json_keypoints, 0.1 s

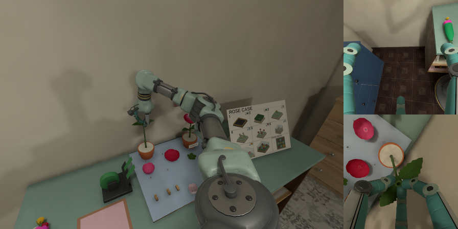R 513 -577 234, 19 -6 -98, 84 -52 19, 8, tips 0 -19 148, 6 6 146, -6 6 146. L 334 434 402, 73 -24 -64, -15 -97 19, 142, tips 0 82 147, 71 -41 147, -71 -41 147. Base. Head -61 31. Camera 68 -79 667, 42 -75 -51, -87 -49 0
{"right": {"points": [491.0, -570.5, 352.0, 501.6, -569.9, 231.6, 525.2, -584.4, 237.0], "thumb": [0.0, -18.9, 147.5], "index": [6.3, 6.3, 146.0], "middle": [-6.3, 5.9, 145.8]}, "left": {"points": [246.5, 462.2, 478.6, 322.7, 355.2, 417.7, 346.3, 512.5, 386.5], "thumb": [0.0, 82.0, 146.6], "index": [71.1, -41.0, 146.5], "middle": [-71.1, -41.0, 146.5]}, "base": [0.0, 0.0, 0.000], "head": [-1.058, 0.534]}

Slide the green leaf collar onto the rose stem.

{"right": {"points": [490.4, -571.4, 340.5, 504.8, -572.0, 220.9, 521.6, -582.4, 224.7], "thumb": [0.0, -11.1, 144.5], "index": [3.9, 2.4, 144.2], "middle": [-3.4, 2.4, 143.8]}, "left": {"points": [246.4, 461.9, 478.7, 322.6, 354.9, 417.8, 346.1, 512.3, 386.6]}}
